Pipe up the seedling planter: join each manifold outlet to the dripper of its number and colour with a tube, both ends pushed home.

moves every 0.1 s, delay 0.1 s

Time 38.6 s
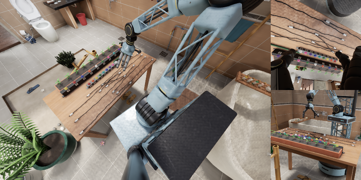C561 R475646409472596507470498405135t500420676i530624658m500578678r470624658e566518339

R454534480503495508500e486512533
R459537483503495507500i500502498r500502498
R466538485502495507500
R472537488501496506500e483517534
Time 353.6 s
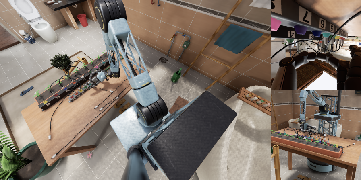C561 R388678388404527499501499400001t500488658i530613666m500513660r470612667e472546373

R508469497499500486500m500516500r500509493e521452457
R508469494498499486500
R514472491498500484500i500503497
R520475490498501482500t500499500m500500501
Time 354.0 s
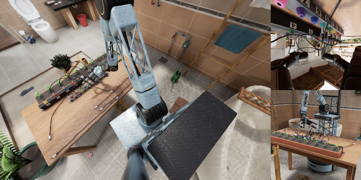C561 R391666386410544499500497400047t500464658i530624658m500535660r470625657e481527357

R522477488498500481500m500499500
R524485486498500481500i500503497
R526493486498500481500
R527499486498500480500
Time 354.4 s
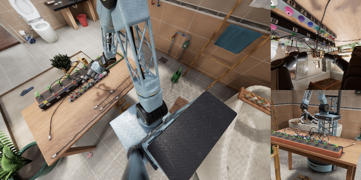C561 R400657381424565498498495400048t500463658i530622660m500534660r470625657e490512337

R525504487498500480500
R523510487498501481500
R522514487498501481500
R521517487498500480500
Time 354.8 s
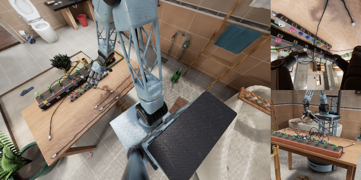C561 R411659375444583497496493400048t500463658i530622659m500534660r470625657e493507325

R520521488498500480500
R519524488497500480500
R519527488497500479500
R520530488497500478500
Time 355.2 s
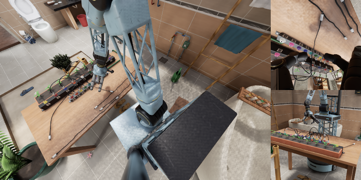C561 R420666370467594494493492401048t500463658i530622659m500534660r470625657e486508321

R520533488498500477500
R520537488498501477500
R521541487498501476500
R521542488498500478500
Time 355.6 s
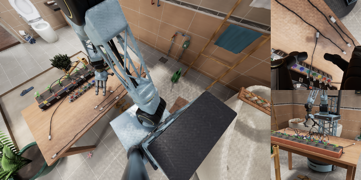C561 R429679365497600491489491401048t500463658i530622659m500534660r470625657e468514319

R518536490498500483500
R513525493499500490500e464524494
R507513496e480513493
R502504497500500498500e492505496
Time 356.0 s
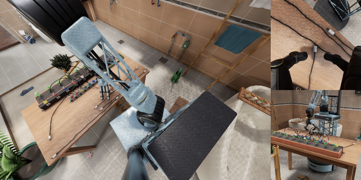C561 R437693361520597489487491401048t500463658i530622659m500534660r470625657e449526317

Re498501499
hold
R501503500t500502500i500503498m500498500
R501511500t500505500m500494500e489509500
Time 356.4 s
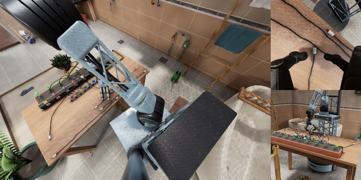C561 R437694361521597489487491401048t500463658i530622659m500534660r470625657e447527316

R501519500t500509500m500491500e481515498
R500522500t500510500m500494500e478518498
R501521500t500506500m500495500e479518498
R501518500500501501500t500503500m500495500e483515499
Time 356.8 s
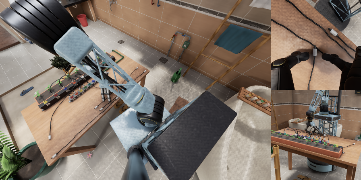C561 R438701361522597488487491401034t500470658i530624657m500527660r470625657e440532316

R500514500t500502500m500496500e488511500
R500507500t500502500
Rt500498501
Rt500502499i500496504m500491496r500497502
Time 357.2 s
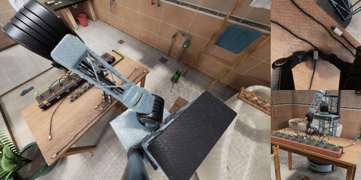C561 R437706361521597489486491401027t500474657i530625657m500524660r470625657e435537316

Rt500507497i500493506m500483492r500494505
Rt500513495i500493506m500477488r500492506
Rt500519491i500492506m500472482r500492506
Rt500520490i500492506m500474483r500492506
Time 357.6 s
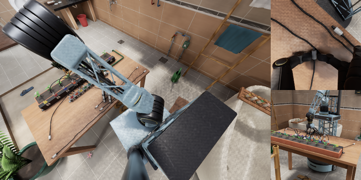C561 R438707361521597489486491401009t500479654i530619662m500511654r470620661e435537316

Rt500521489i500492506m500473483r500492505
R501500499t500522488i500492505m500472482r500492505
R501498499t500523486i500492505m500470479r500492505
R501495499t500524485i500492505m500469477r500492505e497500491
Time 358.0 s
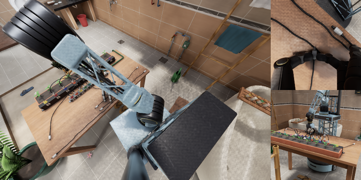C561 R437706361520597488486491401007t500480656i530610668m500511656r470612666e435537316

R500491500i500492505m500468475r500492505e497499486
R498485501500500501500i500493504r500492505e502494485
R494476504499502505500i500496502m500467473r500492504e511486488
R489466508497504511500r500492504e524477496
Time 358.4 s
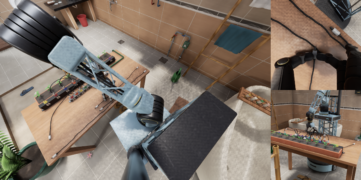C561 R437703361520597488486491401006t500482657i530601674m500511658r470604671e435535312

R484456511492506518500i500498501r500493504e533472505
R481450514489507524500e535474509
R480450514488506528500e533478513
R480453513490505529500e537480520
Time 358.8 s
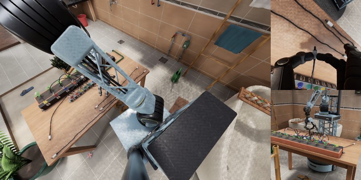C561 R431686365496598478482478404006t500482658i530598675m500511658r470596676e447525311

R480455514492504530500e541481526
R479456515494503532500e539485527
R475459515497502533500
R471463516500501532500
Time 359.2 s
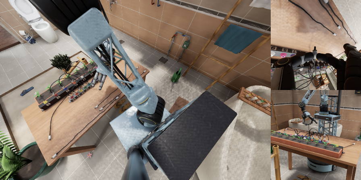C561 R421666370456584469490461408006t500482658i530598676m500511658r470595677e462518320

R468469518504501532500
R463477520507501532500
R456493523510501531500
R454510524512502528500e469536540
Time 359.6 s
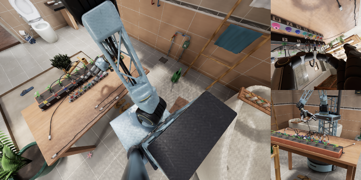C561 R407652378423558473506465407006t500482658i530598676m500511658r470595677e468518329

R462528519511504523500e463544541
R473539513510505519500e463547539
R482547508510507515500
R489554505511508511500
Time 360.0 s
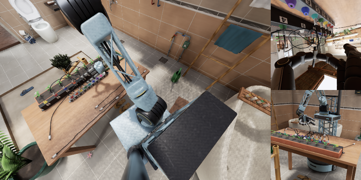C561 R391660386407534484511483402006t500482658i530598676m500511658r470595677e455534345

R493554501511508508500e477550535
R497545500508506505500e490540533
R499532500504504502500e495528522
R500517499502502501500e497514510
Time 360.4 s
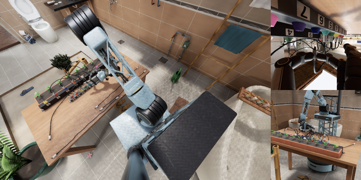C561 R387681388403524497503498400006t500482658i530598676m500511658r470595677e446553358

hold
Rt500522485i500499500m500467472
hold
hold
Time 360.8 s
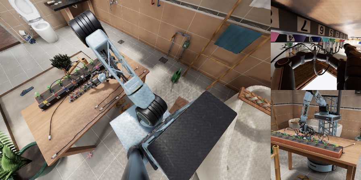C561 R387685388403523499501500400006t500482658i530597676m500511658r470595677e445557361

R500505499i500498500
R500509499
R500510499
R500506500
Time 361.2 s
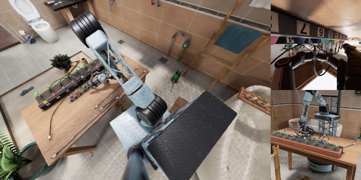C561 R387687387403523499501500400006t500481658i530595676m500511658r470595677e444558362

R500503500
R500503500
R500503499
R501503500
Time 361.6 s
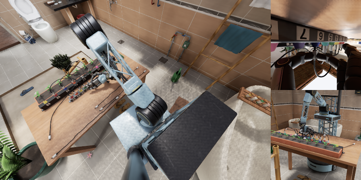C561 R387689387403523499501500400006t500481658i530594676m500511658r470595677e443560363

hold
R500502500
hold
hold
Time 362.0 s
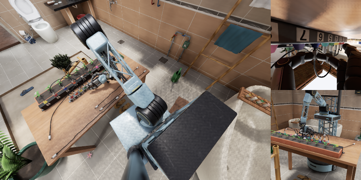C561 R387689387403523499501500400006t500481658i530594676m500511658r470595677e443561363

R500503500
R500505500
R500506500t500522486m500467471
R501506500
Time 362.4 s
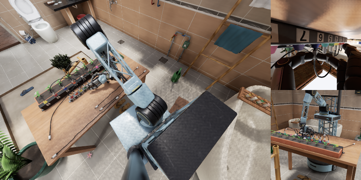C561 R387690387403523499501500400006t500481658i530594676m500511658r470595677e443561363

R501505500
hold
hold
Rt500523483m500468475
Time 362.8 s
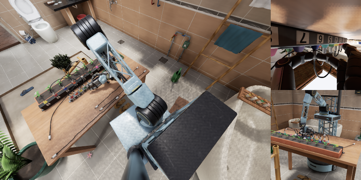C561 R387690387403523499501500400006t500481658i530594676m500511658r470595677e442562364

hold
hold
R500502500t500518488m500475482
R500501500t500506496m500490495
Rt500499500m500499500
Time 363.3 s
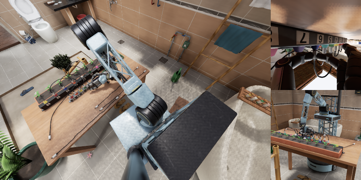C561 R387690387403523499501500400006t500481658i530594676m500511658r470595677e442562363

R500500500m500501500
R499496500t500499500
R499491501t500498500m500501499
R498489501t500496500i500502499m500504500r500502499
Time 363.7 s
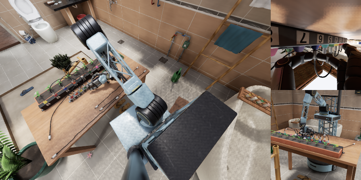C561 R387690387403523499501500400008t500480658i530594676m500512658r470595677e443561363

R498491502t500494500i500511495m500509501r500511494
Rt500496500i500516491m500510502r500517491
Rt500499500i500521488m500506501r500522486
R500500500i500519487m500502501r500516489
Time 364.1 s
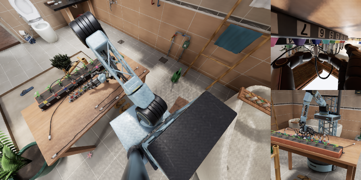C561 R386686388403523499501500400020t500476658i530603672m500519659r470604672e444558362

Ri500514490r500512491
Rt500504500i500509493m500499500r500509493
R500500499t500506500m500495500
Rt500505500
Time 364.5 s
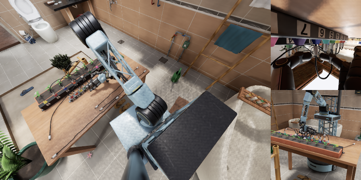C561 R386686388403523499501500400021t500477658i530623659m500521660r470622659e444558362

Rt500504500m500495500
Rt500503500m500495500
Rt500503500m500495500
Rt500503500m500495500
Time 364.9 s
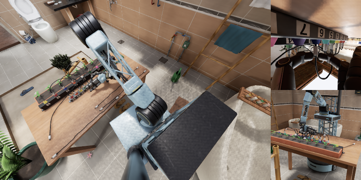C561 R386686388403523499501500400010t500482658i530624658m500515660r470623658e444558362

Rt500499500m500499500
Rt500506496i500499501m500489494r500499500
R501500500t500512492i500496504m500480487r500496504
R502501501t500517489i500492507m500474481r500492506
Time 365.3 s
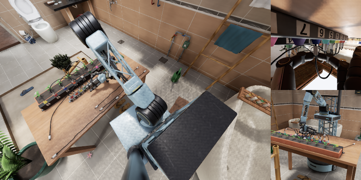C561 R386686388403523499501500400006t500483658i530623658m500512660r470623659e444558362

R502504501t500518489i500491507m500474481r500492506
R501507500t500520488i500492506m500471479r500492506
R501510500t500521486i500492506m500469476r500492505
R501512500t500522486i500492505m500467475r500492505
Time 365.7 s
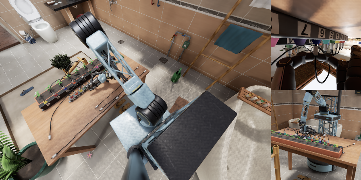C561 R386687388403523499501501400001t500486656i530614666m500510658r470613666e444559362

R501515500i500493505r500493504
R501518499i500496502r500492504
R501521499i500496502r500493504
R501523499i500499500r500493503
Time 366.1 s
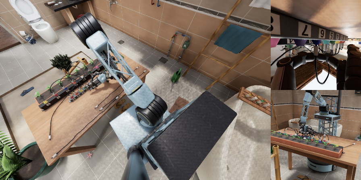C561 R386687389403522499501501400000t500486656i530607671m500510657r470604672e443560363

R501518499i500496502r500494503
R500513499i500495502
R500513500
Ri500495502r500498501
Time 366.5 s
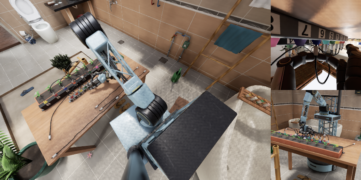C561 R386687389403524499501501400000t500486656i530602673m500510657r470596676e443559362

R501513499i500495502
hold
R501512499
R501508500
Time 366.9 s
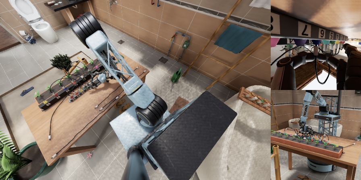C561 R386687388403523499501501400000t500486656i530596676m500510657r470595676e443559362

R501503500
R502502500
R503502499
R503505499
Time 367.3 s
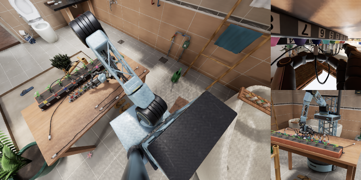C561 R387686388403524499501501400000t500486656i530595676m500510658r470595676e444558362

R503509500
R503512500t500522485m500466473
R503516500
R503519500
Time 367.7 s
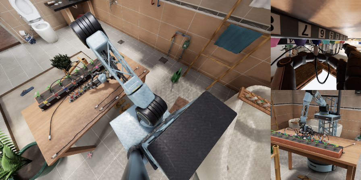C561 R387687388403522499501501400000t500486656i530595676m500510658r470595676e444559363

R503523499
R503527499
R503528500
R498502502500500500500
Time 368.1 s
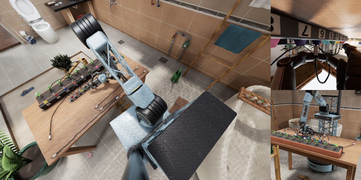C561 R386687389403522499501502400000t500486656i530595676m500510658r470595676e442560364

hold
hold
hold
hold
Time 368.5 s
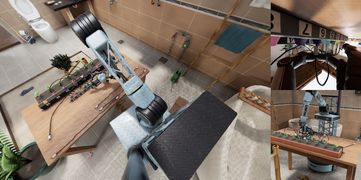C561 R386686388403523499501502400000t500487656i530595676m500510658r470595676e444558362

hold
R500504502m500466474
R500503503t500517489i500504498m500471480r500504498
Rt500505496i500517491m500488492r500517491
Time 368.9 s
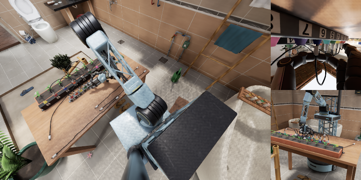C561 R386686389403522499501502400000t500487656i530595676m500510658r470595676e444559362

Rt500493501i500521488m500506501r500524486
Rt500490502i500521486m500511502r500521486
R501502501499500500500t500490503i500515488m500513503r500516488
Rt500493502i500510492m500511502
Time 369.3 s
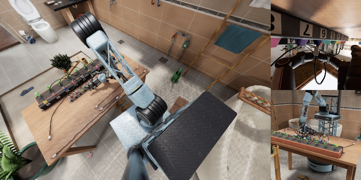C561 R386687389403523499501501400013t500481657i530617663m500517659r470617663e444559362

R501500500499500500500t500497501m500504501r500508493
Rm500499500
Rr500502498
R500500499t500501500
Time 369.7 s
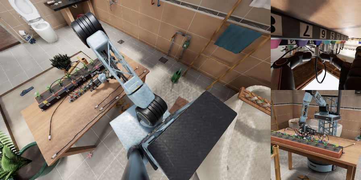C561 R387687389403523499501500400023t500476658i530625657m500522660r470624657e444559363

hold
Rr500502498
hold
hold
R499501500
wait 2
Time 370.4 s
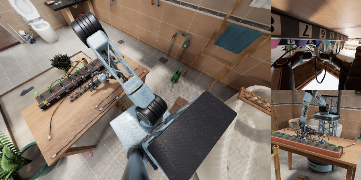C561 R386687389403523499501500400021t500477658i530624657m500521660r470622659e444559363

hold
R501499500t500501500m500498500
Rt500505500m500495500
hold
R500500499t500505500m500495500
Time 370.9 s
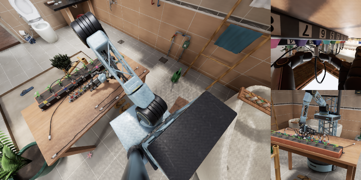C561 R386687389403523499501500400016t500479658i530624657m500518660r470622659e444559363

Rt500504500m500495500
Rt500503500m500495500
Rt500499500m500499500
Rt500506496i500497503m500489494r500501499
